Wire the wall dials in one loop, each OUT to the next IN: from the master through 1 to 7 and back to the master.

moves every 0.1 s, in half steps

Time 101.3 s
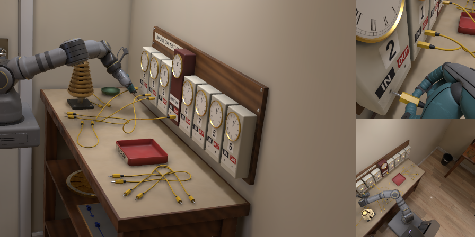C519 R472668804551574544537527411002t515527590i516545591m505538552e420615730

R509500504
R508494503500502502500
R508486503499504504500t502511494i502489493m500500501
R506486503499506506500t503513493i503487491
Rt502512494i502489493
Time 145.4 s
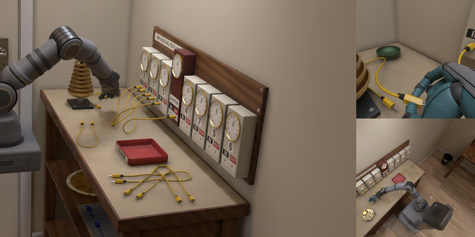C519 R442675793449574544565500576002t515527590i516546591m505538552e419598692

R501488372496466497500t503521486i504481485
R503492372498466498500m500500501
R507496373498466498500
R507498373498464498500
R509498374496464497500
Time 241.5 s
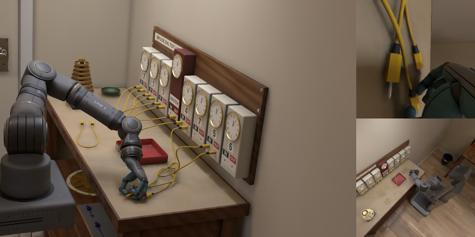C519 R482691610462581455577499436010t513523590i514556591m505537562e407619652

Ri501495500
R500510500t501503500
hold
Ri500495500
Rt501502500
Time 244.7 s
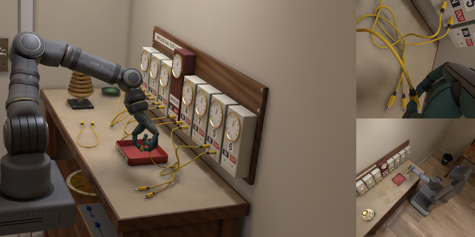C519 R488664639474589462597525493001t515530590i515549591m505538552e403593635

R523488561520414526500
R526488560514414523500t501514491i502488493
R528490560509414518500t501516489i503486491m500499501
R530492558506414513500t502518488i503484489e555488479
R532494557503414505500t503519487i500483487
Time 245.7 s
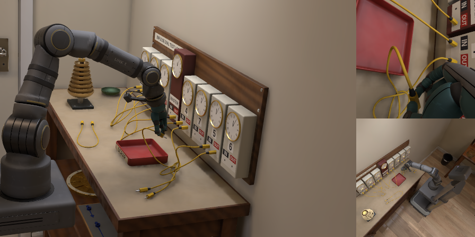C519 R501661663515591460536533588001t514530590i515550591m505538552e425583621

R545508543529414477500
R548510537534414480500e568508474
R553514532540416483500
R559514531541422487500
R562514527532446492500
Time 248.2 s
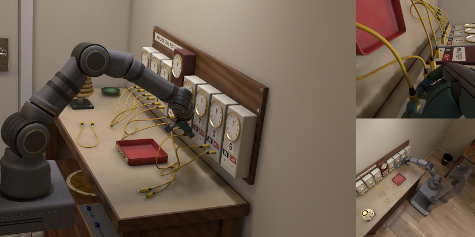C519 R526665680553582521463500593002t515530590i515550591m505539552e449592617

hold
Rt501510495i502491495m500499501
Rt501512493i502489493
Rt501513493i503488493
Rt501511494i502490494
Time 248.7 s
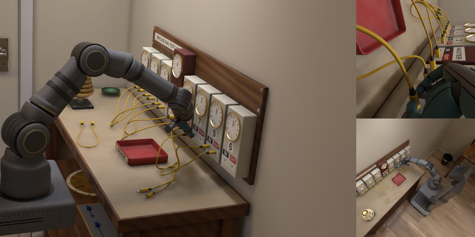C519 R526665680553582521463500593002t515530590i515550591m505538552e449592617

R506500501t501513493i503488493
R510500502t501516491i503486491
R514500502t502518489i504484490
R516498501t502520487i504482488
R516500499t502521486i504482487
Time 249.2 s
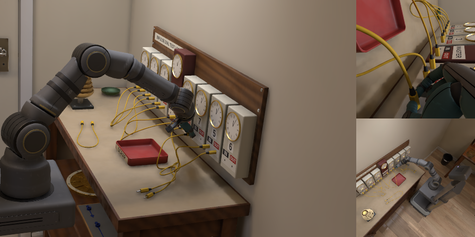C519 R527665681553582521463500593001t515530590i515550591m505538552e450593617

R516500499
R518500499t503520486
R518500499
R520500500
R518500499
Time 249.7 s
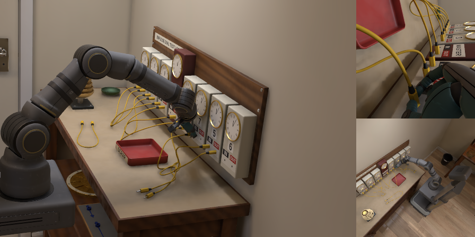C519 R529665681552582521462500593001t516530589i516550591m505538552e451594618

hold
hold
hold
R505500497t501516490i503484489
R498500498t500506497i501493497
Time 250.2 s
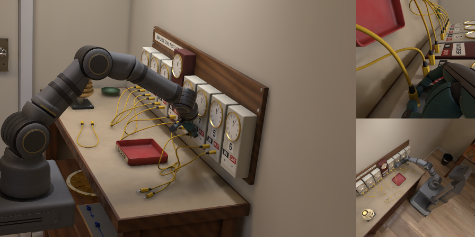C519 R529665681553582521462500593001t516531589i516550591m505538552e452594618

Rt500499500i500500501
R498500498i500501500
Rt500497500i500502500
Rt500497500i500503499
Rt500494500i500505500m500500501
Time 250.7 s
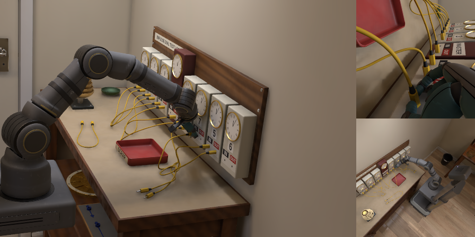C519 R529665681553582521463500593005t516528589i516553591m505538553e451594618

Rt499495501i499505500m500499505
Rt499496501i499502501
R498494498m500500505
R487476492m500500505
R473454481497500506500m500500505
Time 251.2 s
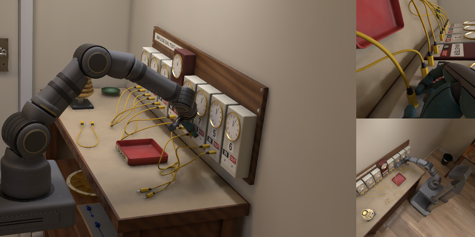C519 R528663681553582521463500593011t515523590i515556592m505537560e451593617

R445440457489500525500
R423440431481500547500t500499500e458464482
R415470399474500564500
R417504373471500572500t500503500i500497500
R427532355470500576500t500505500i500495500
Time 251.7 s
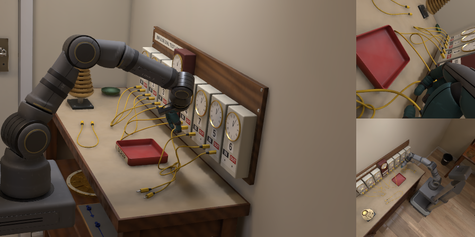C519 R511657662519598507463500593009t515524590i515555592m505537562e444586613

R436542348470500578500i500495500
R455548344470500578500i501495500
R480554342468500576500i501495500
R506564345468500576500t500501500i501495500
R520576357471500572500t500502500i500495500e614622486
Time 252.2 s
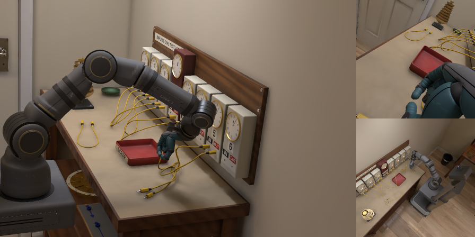C519 R503668629465592486463500593001t515528590i516547592m505537562e457595610

R518590400478500553500t500503500i500495499
R510592445488500530500t500504500i500496499
R502568480t500504500
Rt500504500
Rt500504500i500499500
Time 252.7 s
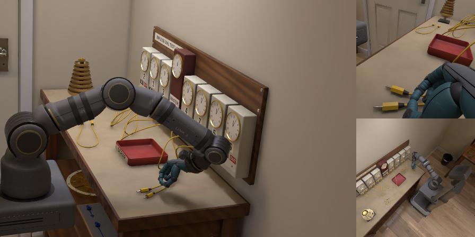C519 R505682618448583479463500593000t515533591i516543591m505537562e470612608

Rt500504500
Rt500502499i500498499
R498500502500500502500i501497498m500500498
R480508509497498508500t501502498m500500497
R461516515494498513500
R448520519493498517500t500502499i500497499m500500497
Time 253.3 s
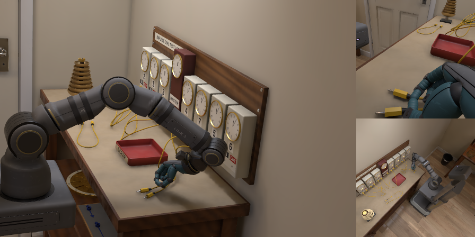C519 R500684620444580477462500593000t515534590i517543591m505537559e470612609

R448518519493498517500t500502499
R456516516496498513500
R465512512496498509500
Rt500499499i500502499m500500501
R491502503t500493501i499509500m500500502
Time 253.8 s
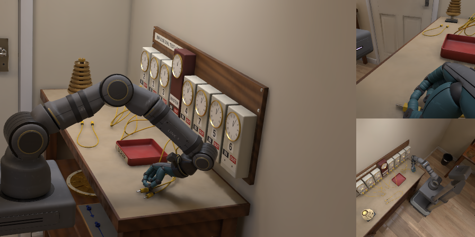C519 R492686623439574474461500592000t515533590i516543591m505537558e468611613

Rt500490501i498513500
Rt500490502m500500502
Rt500494500i499507500m500500502
Rm500500503
hold
R500500498
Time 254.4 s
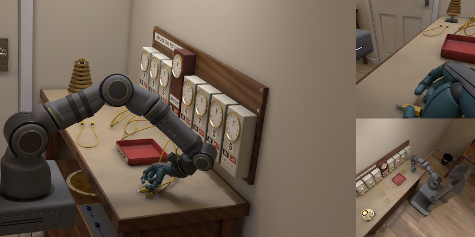C519 R492686623438574474461500592011t514523591i514556591m505536562e468611613

R500510498
R500520500
R500524500
R500522500t500503499i500498500
R500516498t500505499i500495500
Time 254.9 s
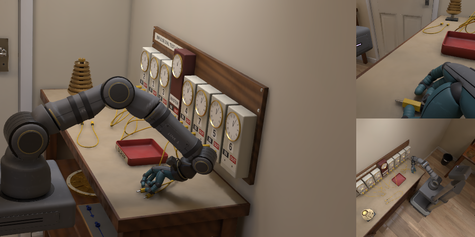C519 R492689623438574474461500592011t515523591i514556591m505537563e469613613

hold
R498512498i500495500
Ri501495500
R496510499i501495500
Rt496503500i500495500
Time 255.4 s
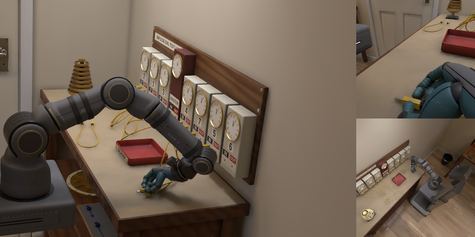C519 R493690623439575473461501592005t519526590i515550592m506537563e469613613

Rt496504500i500495500
Ri500495500
Rt496501500i500499500
Rt497510495i502492494m500500498
Rt499518490i504484487m500500497
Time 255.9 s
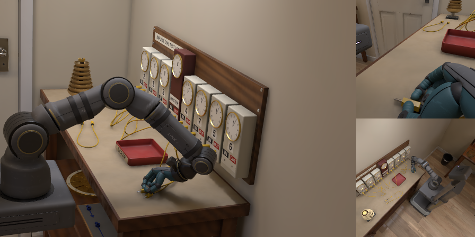C519 R492690623439575473461501592002t519526591i516546592m506537562e469613613

Rt500524485i505480482
Rm500500497
Rt500525483i505479483m500500497
Ri504480485
Rt499526480i504483488m500500497
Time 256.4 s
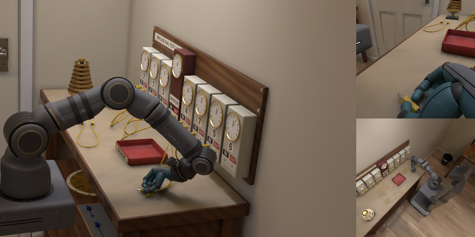C519 R492690623439575473461501592000t520526592i517539585m506537557e469613613

Rt499527480i503486493
Rt499523484i501492501m500500497
Ri500494503
R500500500t498516489i499501506m499500500
R500496500t496502496i496516511m500501503
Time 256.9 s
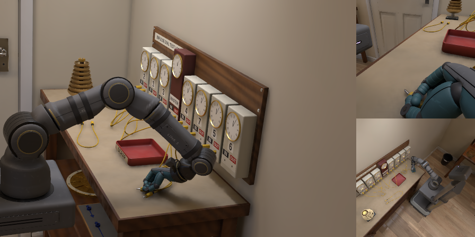C519 R492690623439575474461501592000t519535591i519529579m505537554e469613613

R500492500t495489500i495526513m500500504
R500490500t495486501i495525512m500499504
R500490498t497489500i496522509m500498504
R500490498t499494499i497515504m500499503e497498506
R505480493t500498499i498511502m500500502
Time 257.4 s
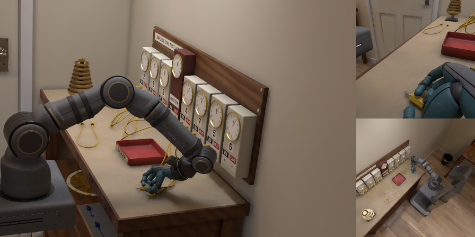C519 R492689623438574474461500592011t514522591i514556591m505535560e469612613

R513466486i499507502m500501502
R528460468i500499500
R538462456i500496500
R533474461
hold
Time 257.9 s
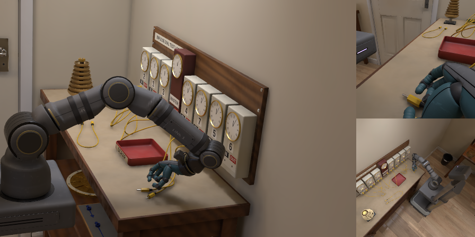C519 R497682618438574474461500592014t514521590i514559592m505536562e470612609

hold
hold
hold
hold
hold
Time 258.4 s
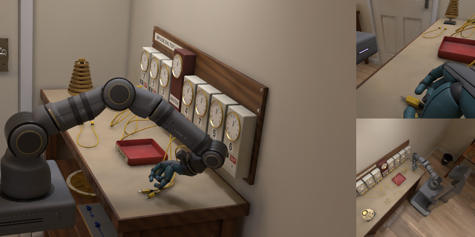C519 R498681616438574474461500592013t514521590i514558592m505536562e470613609

hold
hold
hold
hold
hold
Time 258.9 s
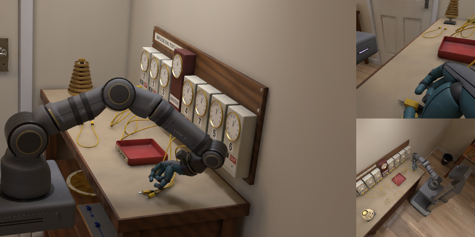C519 R498681616438574474461500592013t514521590i514558592m505536562e470613609

hold
hold
R484512520500514500500
R469526537500526500500
R464534544500530500500
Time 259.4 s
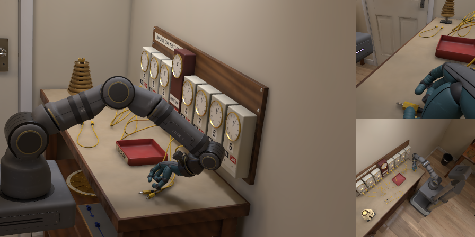C519 R496683619437574478467500594013t514521590i514558592m505536562e469611610

R469534537500526500500
R482530523500516500500
R492526513
R496518511
R498510514e498506512
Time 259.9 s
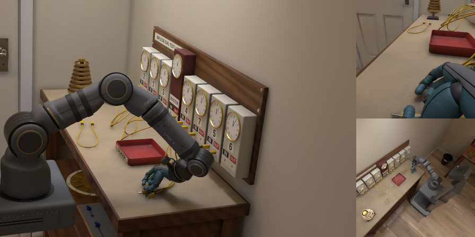C519 R492689625435574485478500598013t516522590i514558592m505536562e468610611

R494506521
R494506523t497500501
R494504521t496500501
R497502518t496501501
R499502508t495501500
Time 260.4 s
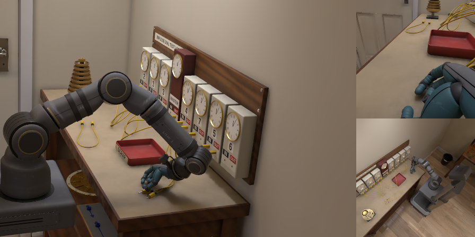C519 R491689629435574485478501598014t516520591i514558592m505536562e467610613

R501504496t495502500
R502514490
R502522490
R501524494t495501500
Rt493500501
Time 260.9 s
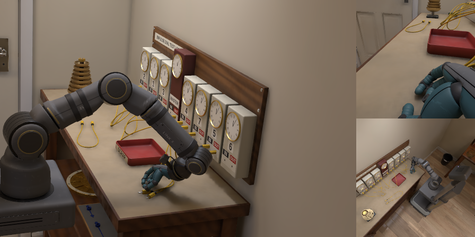C519 R491690629435575484478502598011t518523590i514558592m505536562e467610613

Rt491499501
Rt489498501
hold
Rt487498501
R499502496t486498501
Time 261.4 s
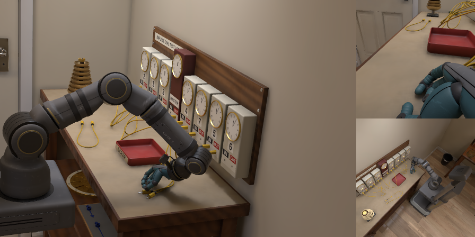C519 R491690629435575484478502598012t519523590i514558592m505536562e467610614

R499484494t485498501
R505466472t485498501
R517456442
R520456422t496498500
R521464420t507500500e509496471
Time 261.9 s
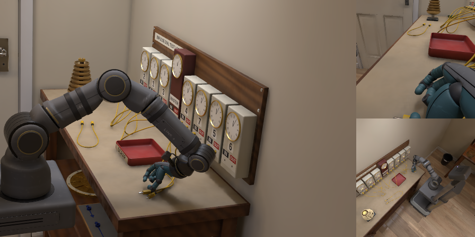C519 R493684621435574485478501598014t504521591i514558592m505536562e467607609

R515478442t509501500
R508488467t509501500
hold
hold
hold
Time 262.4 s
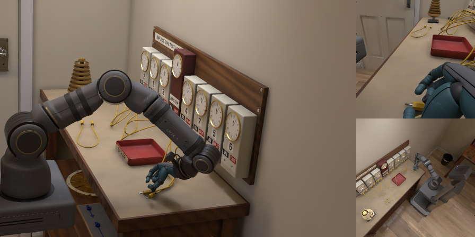C519 R495681614435574485478500598013t514521591i514558592m505536562e468607607

R484518511500488498500i500498500
R469536523501478496500t501504500i501495500
R465550524501472496500
R474550520503472496500t500503500i500499500
R486542510503478496500t500503498i501496498
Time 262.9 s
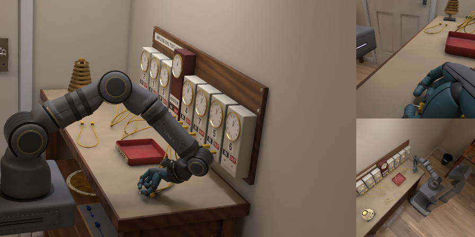C519 R490689617439576476463500593008t515525591i515554592m505536562e467609611

R495534503500484498500t500499500i500499500
R500522500500490498500t500500499i501497499
Rt500504498i501494497m499500500
Rt500511495i502489494m499500499
R503512496t500514494i502487493m500500498
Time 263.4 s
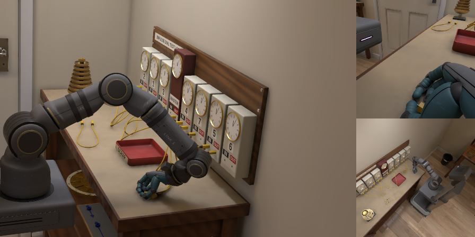C519 R489692618442577473457500590000t516529588i517545588m505537558e468611612

Ri501491496
Rt500511496i501493498m500500498
Rt500511496i500492497m500500498
Rt499510496i499492496m500500498
Rt500511495i501491495m500500498
